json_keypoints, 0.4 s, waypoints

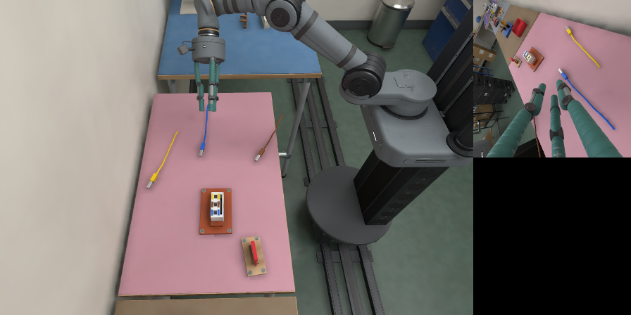R 666 18 120, 2 75 -66, 98 -13 -12, 28. Base. Camera 594 672 811, -1 -56 -83, -100 2 0
{"arm": {"points": [663.8, -71.3, 199.7, 642.1, 21.5, 122.9, 689.7, 15.4, 117.2]}, "base": [0.0, 0.0, 0.000]}

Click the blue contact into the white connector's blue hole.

{"arm": {"points": [673.0, -70.4, 118.8, 666.8, 41.5, 69.6, 706.6, 24.0, 48.5]}, "base": [0.0, -0.2, 0.000]}
